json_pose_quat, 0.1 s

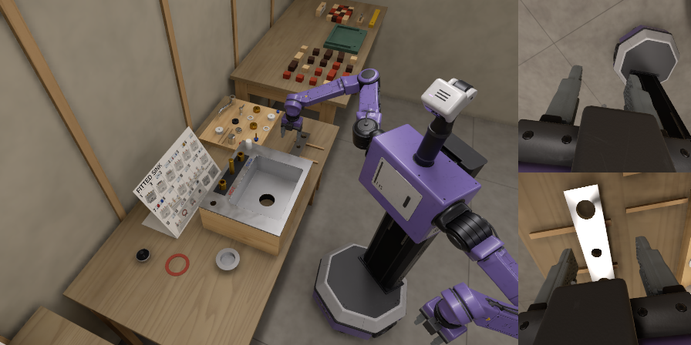R 175 -607 147, 0 0 -100, 65 -76 0, 70. L 340 399 327, 0 0 -100, 0 -100 0, 51. Base. Camera 884 439 1323, -30 -58 -76, -89 45 0
{"right": {"position": [0.175, -0.607, 0.147], "rotation": [0.002, -0.939, -0.344, 0.000], "gripper": 0.070}, "left": {"position": [0.340, 0.399, 0.327], "rotation": [0.000, 1.000, 0.000, 0.001], "gripper": 0.051}, "base": [0.000, 0.000, 0.000]}

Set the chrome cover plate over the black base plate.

{"right": {"position": [0.123, -0.623, 0.104], "rotation": [0.001, -0.939, -0.343, 0.001]}}
